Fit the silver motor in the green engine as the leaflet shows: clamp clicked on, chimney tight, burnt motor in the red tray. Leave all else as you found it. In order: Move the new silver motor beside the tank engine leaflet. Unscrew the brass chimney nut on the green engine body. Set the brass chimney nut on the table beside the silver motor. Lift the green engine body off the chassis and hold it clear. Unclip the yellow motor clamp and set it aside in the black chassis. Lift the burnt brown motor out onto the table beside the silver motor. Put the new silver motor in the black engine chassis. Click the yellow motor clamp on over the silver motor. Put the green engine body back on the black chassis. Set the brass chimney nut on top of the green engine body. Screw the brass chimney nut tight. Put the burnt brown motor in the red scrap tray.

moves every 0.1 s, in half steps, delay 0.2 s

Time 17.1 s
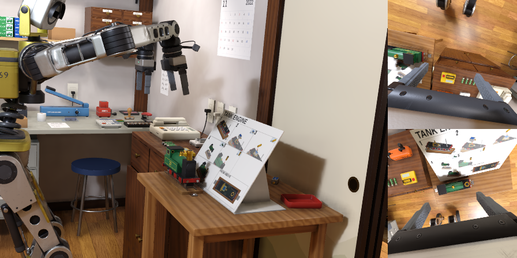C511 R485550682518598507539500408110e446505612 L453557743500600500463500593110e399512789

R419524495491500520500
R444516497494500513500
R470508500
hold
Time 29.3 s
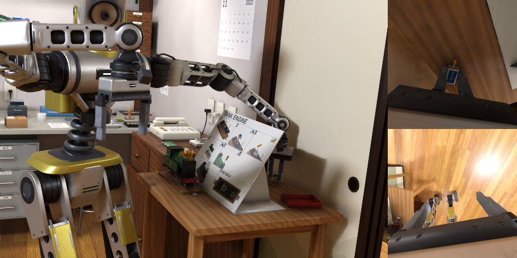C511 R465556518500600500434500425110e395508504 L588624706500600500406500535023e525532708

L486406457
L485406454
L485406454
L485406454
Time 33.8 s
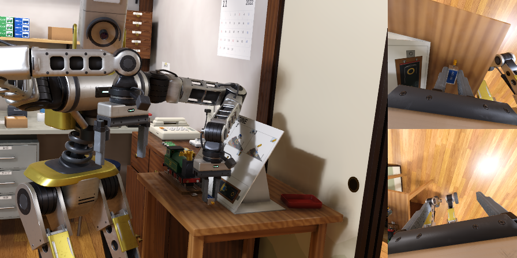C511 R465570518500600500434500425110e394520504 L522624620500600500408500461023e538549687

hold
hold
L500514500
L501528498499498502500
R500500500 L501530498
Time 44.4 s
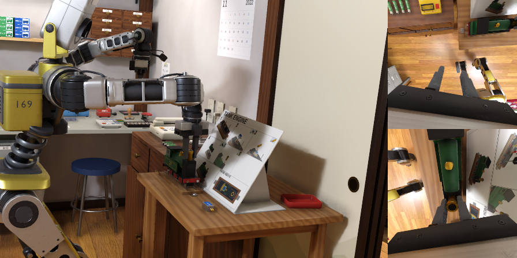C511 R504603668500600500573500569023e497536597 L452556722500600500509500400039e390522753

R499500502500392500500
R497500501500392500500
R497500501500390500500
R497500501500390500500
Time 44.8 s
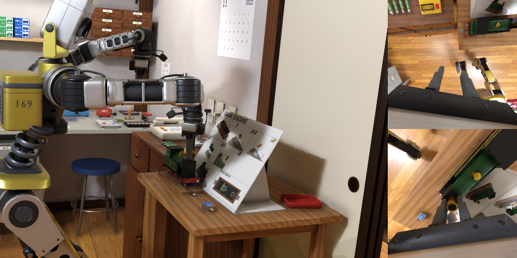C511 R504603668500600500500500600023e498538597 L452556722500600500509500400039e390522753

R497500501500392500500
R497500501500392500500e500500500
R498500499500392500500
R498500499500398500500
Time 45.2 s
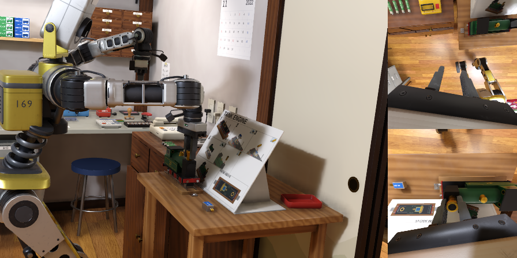C511 R504603668500600500426500568023e498538597 L452556722500600500509500400039e390522753

R498500499500436500500
hold
hold
hold
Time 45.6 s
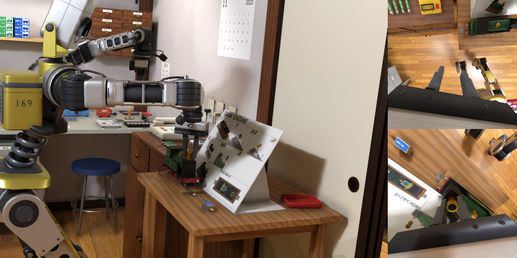C511 R504603668500600500403500525023e498539597 L452556722500600500509500400039e390522753

R500500500500546500511
R500500500500592500500
R500500500500610500500e499490502
R500500500500610500500
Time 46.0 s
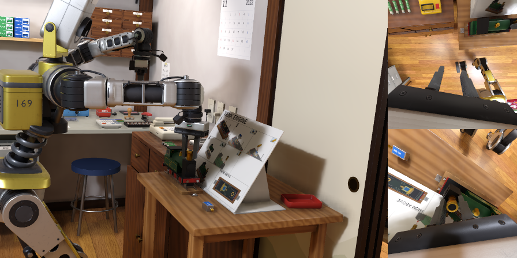C511 R504603668500600500417500556034e498539597 L452556722500600500509500400039e390522753

R500500500500610500500
R500500500500610500500
R500500500500610500500
R500500500500610500500
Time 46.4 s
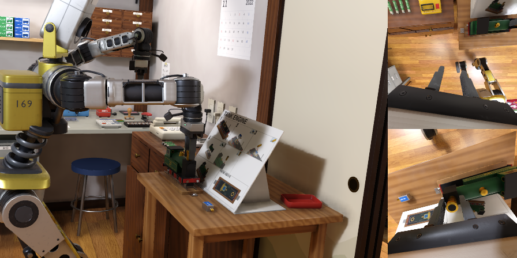C511 R504603668500600500486500599034e497537597 L452556722500600500509500400039e390522753

R500500500500610500500
R500500500500610500500e499492502
R500500500500610500500
R500498500500610500500
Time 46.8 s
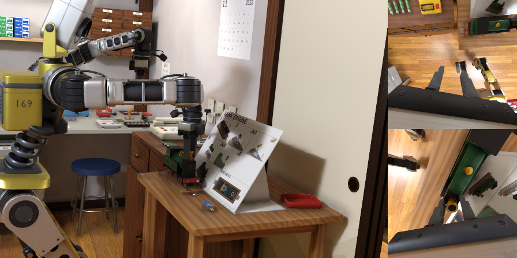C511 R504603668500600500564500577034e497537597 L452556722500600500509500400039e390522753

R500500500500610500500
R500500500500610500500e498488504
R500500500500610500500
R500500500500608500500
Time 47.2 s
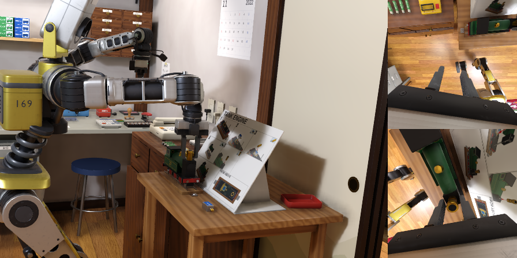C511 R504603668500600500600500504034e497535598 L452556722500600500509500400039e390522753

R500500500500608500500
R500500500500610500500
R500500500500610500500
R500500500500610500500
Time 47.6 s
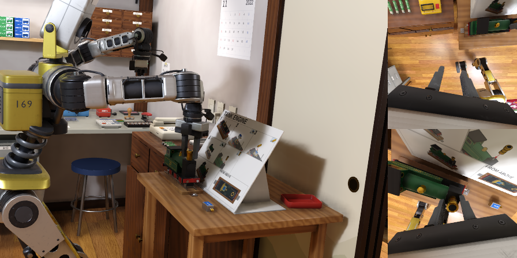C511 R504603668500600500570500429034e497534598 L452556722500600500509500400039e390522753

R500500500500610500500
R500500500500610500500e498486505
R500500500498610499500
R500500500500610500500
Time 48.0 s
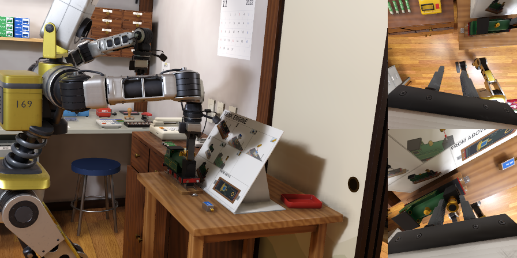C511 R504603668500600500494500400034e497532598 L452556722500600500509500400039e390522753

R500500500500610500500
R500500500500610500500
R500500500500610500500
R500500500500602500500
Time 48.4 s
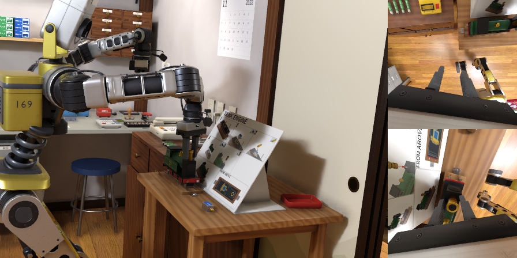C511 R504603668500600500422500437034e496530598 L452556722500600500509500400039e390522753

R500500500500562500500
R500500500500522500500
hold
hold
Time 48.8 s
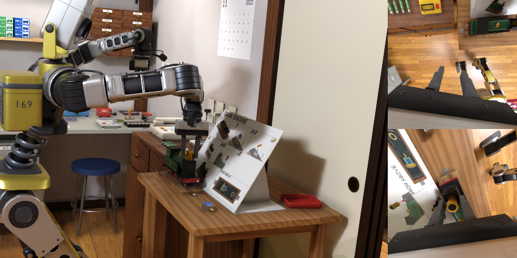C511 R504603668500600500402500482034e496529599 L452556722500600500509500400039e390522753

R500500500500452500466
R500500500500406500500
R500500500500392500500
R500500500500390500500e501504503
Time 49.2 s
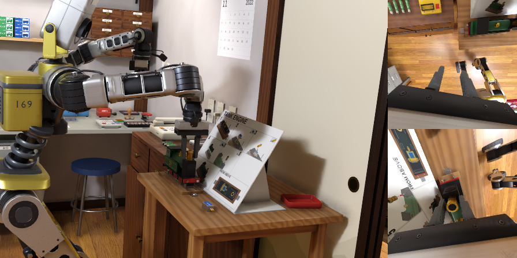C511 R504603668500600500414500449023e496530598 L452556722500600500509500400039e390522753

R500500500500390500500
R500500500500390500500
R500500500500390500500
R500500500500390500500
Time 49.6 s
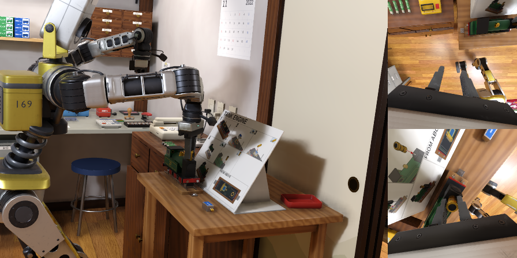C511 R504603668500600500480500402023e497532598 L452556722500600500509500400039e390522753

R502500501500390500500
R502500501500390500500
R502500501500390500500
R501500503500390500500
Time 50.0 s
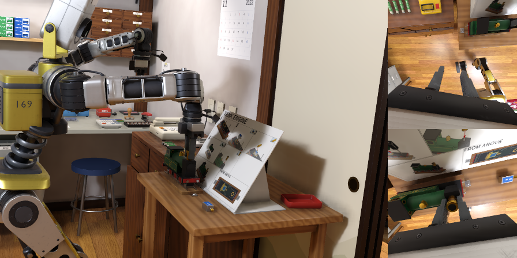C511 R504603668500600500559500419023e497534597 L452556722500600500509500400039e390522753

R501500503500390500500e499498502
R501500503500390500500
R499500502500390500500
R499500502500390500500
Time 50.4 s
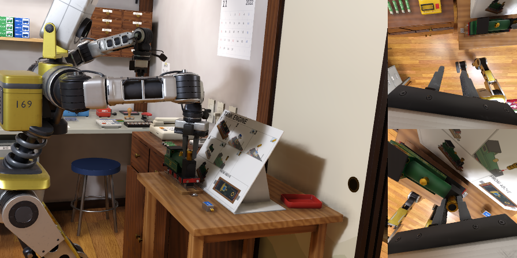C511 R504603668500600500599500489023e497535597 L452556722500600500509500400039e390522753

R499500502500390500500
R499500502500390500500
R499500502500390500500
R499500502500390500500
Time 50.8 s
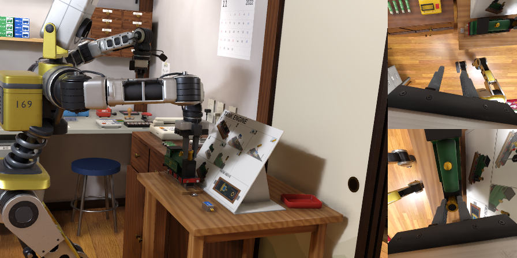C511 R504603668500600500575500566023e497536597 L452556722500600500509500400039e390522753

R499500502500390500500
R499500502500390500500e500500500
R497500501500390500500
R497500501500390500500
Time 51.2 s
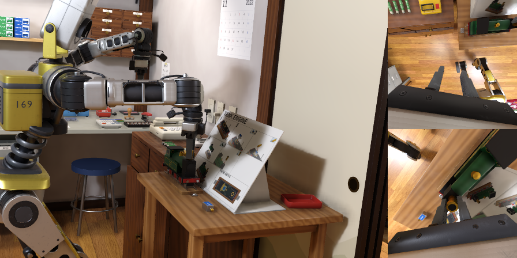C511 R504603668500600500501500600023e497537597 L452556722500600500509500400039e390522753

R497500501500390500500
R497500501500388500500
R498500499500388500500
R498500499500398500500
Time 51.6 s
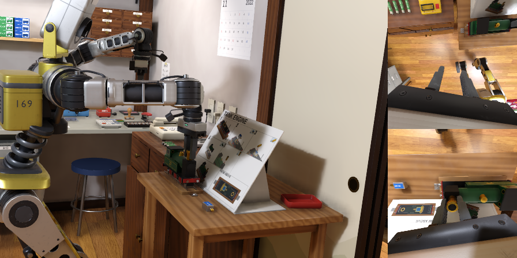C511 R504603668500600500426500568023e498539597 L452556722500600500509500400039e390522753

R498500499500438500500
R500500500500478500500
hold
hold
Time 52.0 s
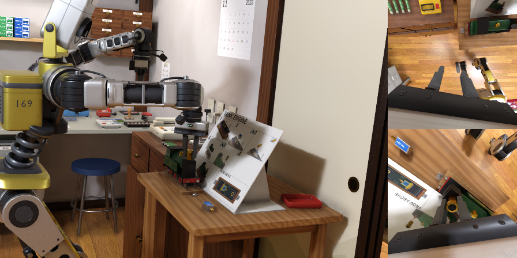C511 R504603668500600500403500525023e498539596 L452556722500600500509500400039e390522753

R500500500500546500511e499490502
R500500500500592500500
R500500500500610500500
R500500500500610500500
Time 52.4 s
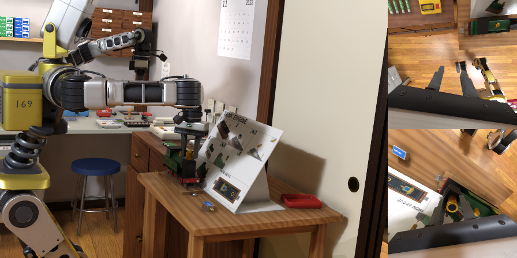C511 R504603668500600500417500556034e498538597 L452556722500600500509500400039e390522753

R500500500500610500500
R500500500500610500500
R500500500500610500500
R500500500502610501500e500492500
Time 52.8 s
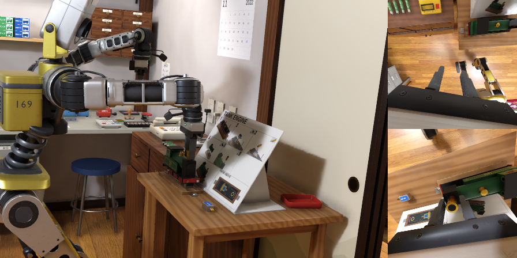C511 R504603668500600500486500599034e497538597 L452556722500600500509500400039e390522753

R500500500502610501500
R500498500500610500500
R500500500500610500500
R500500500500610500500
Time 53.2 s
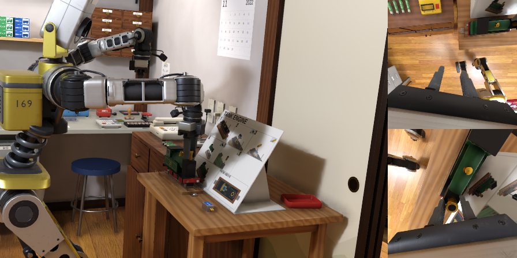C511 R504603668500600500564500577034e497537597 L452556722500600500509500400039e390522753

R501500498500610500500e499492502
R500500500500610500500
R500500500500610500500
R500500500500610500500
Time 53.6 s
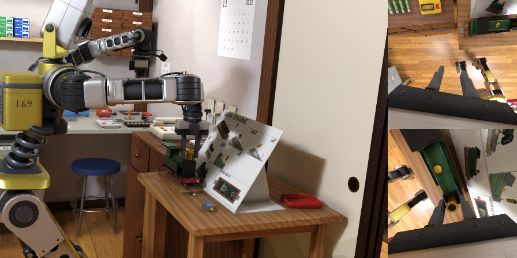C511 R504603668500600500600500504034e497535597 L452556722500600500509500400039e390522753

R500500500500610500500
R499500502500608500500e498486505
R500500500500608500500
R500500500500610500500
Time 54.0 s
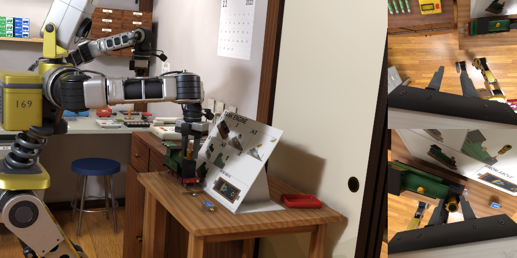C511 R504603668500600500570500429034e497534598 L452556722500600500509500400039e390522753

R498500499500610500500
R500500500500610500500
R500500500500610500500
R500500500500610500500
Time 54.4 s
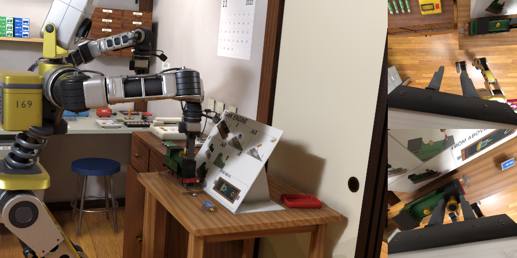C511 R504603668500600500495500400034e497532598 L452556722500600500509500400039e390522753

R500500500500610500500
R500500500500610500500
R500500500500610500500e497484507
R500500500500602500500
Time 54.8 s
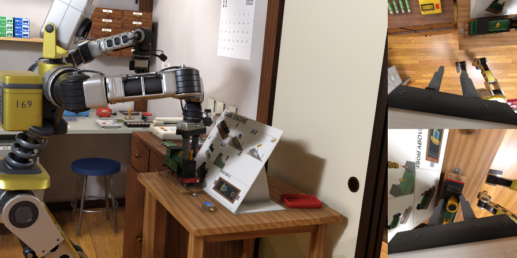C511 R504603668500600500422500437034e497531598 L452556722500600500509500400039e390522753

R500498500500564500500
hold
hold
hold
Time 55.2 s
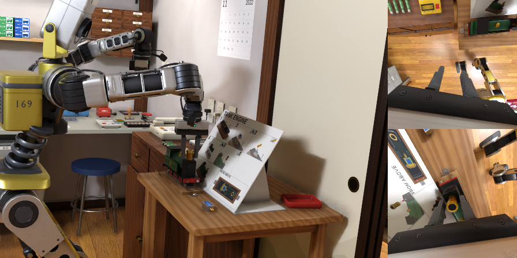C511 R504602668500600500402500481034e496529599 L452556722500600500509500400039e390522753

R500500500500454500466
R500500500500408500500
R500502500500392500500
R500502500500390500500
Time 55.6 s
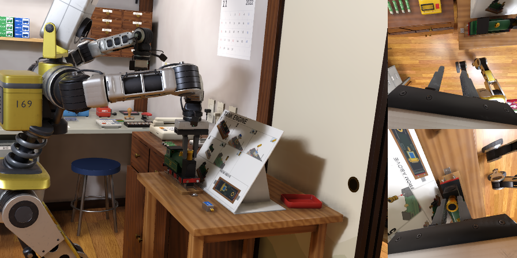C511 R504602668500600500414500449023e496530598 L452556722500600500509500400039e390522753

R500502500500390500500
R500502500500390500500
R500502500500390500500
R502502501500390500500
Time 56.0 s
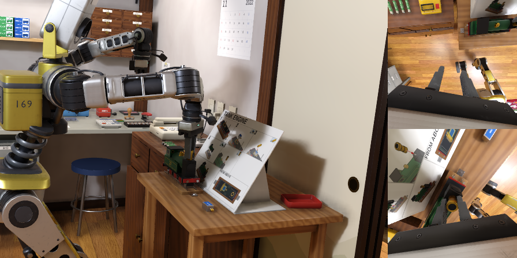C511 R504602668500600500479500402023e497532598 L452556722500600500509500400039e390522753

R502502501500390500500e500502504
R502502501500390500500
R502502501500390500500
R501502503500390500500
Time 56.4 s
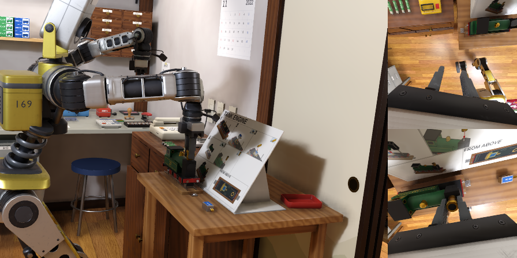C511 R504602668500600500559500419023e497533597 L452556722500600500509500400039e390522753

R501502503500390500500
R501502503500390500500
R501502503500390500500
R499502502500390500500
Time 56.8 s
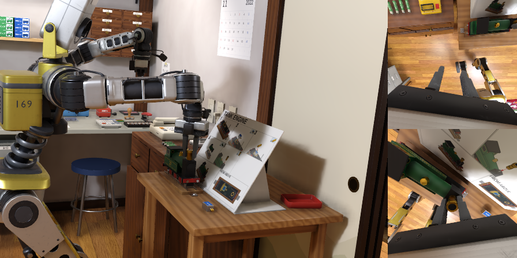C511 R504602668500600500599500489023e497535597 L452556722500600500509500400039e390522753

R499502502500390500500
R499502502500390500500e500502500
R499502502500390500500
R499502502500390500500
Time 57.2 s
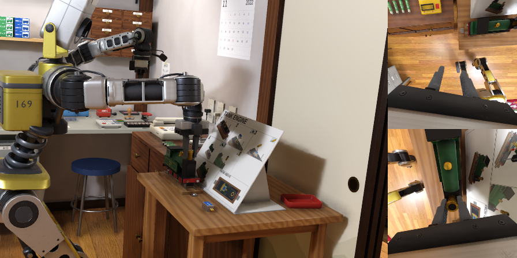C511 R504602668500600500575500566023e497536597 L452556722500600500509500400039e390522753

R499502502500390500500
R499502502500390500500
R497502501500390500500
R497502501500390500500e500500500
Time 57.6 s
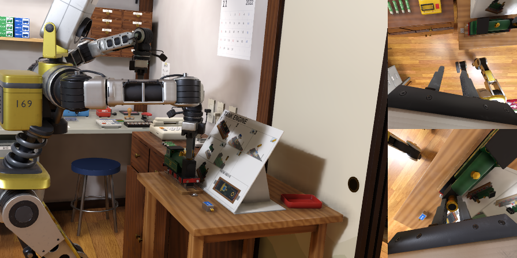C511 R504602668500600500501500600023e498538597 L452556722500600500509500400039e390522753

R497502501500390500500
R497502501500388500500
R498502499500388500500
R498502499500398500500
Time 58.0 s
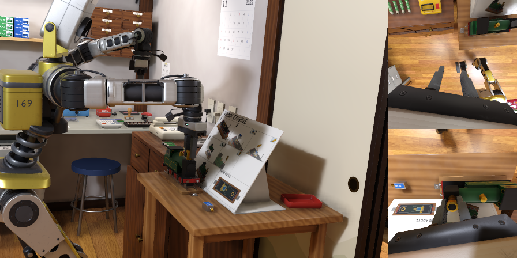C511 R504602668500600500426500568023e498538597 L452556722500600500509500400039e390522753

R498502499499438502500
R498502499499478502500
R498502499500496500500
hold
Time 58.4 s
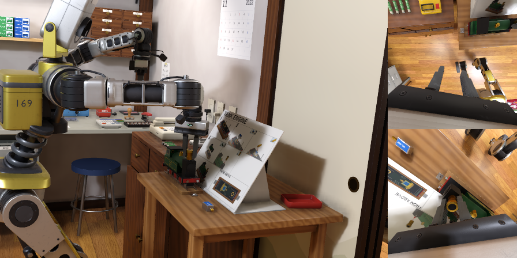C511 R504602668500600500403500525023e498539597 L452556722500600500509500400039e390522753

hold
R500502500500546500511
R500502500500594500500e499494502
R500500500500610500500
R500498500500610500500
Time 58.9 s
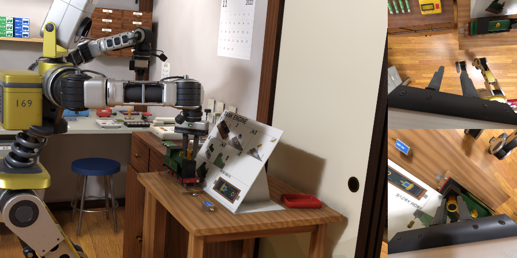C511 R504603668500600500411500546034e498538597 L452556722500600500509500400039e390522753

R500500500502610501500
R500500500502610501500
R500500500500610500500e499492502
R500500500500610500500
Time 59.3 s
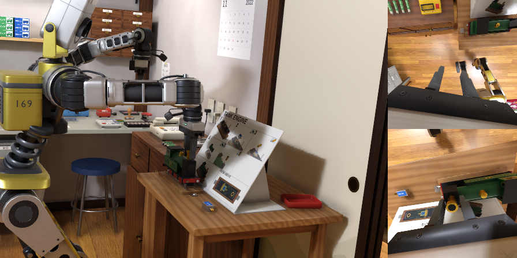C511 R504602668500600500475500597034e498538597 L452556722500600500509500400039e390522753

R500500500500610500500
R501500498500610500500
R500500500500610500500
R500500500500610500500e499492502
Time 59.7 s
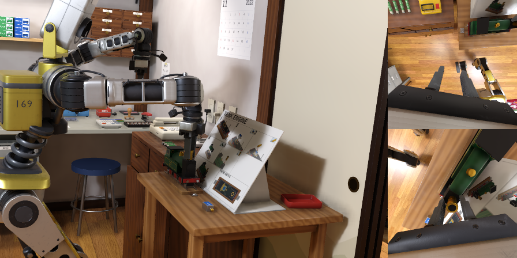C511 R504602668500600500555500583034e497537597 L452556722500600500509500400039e390522753

R500500500500610500500
R500500500500610500500
R500500500500610500500
R500500500500610500500
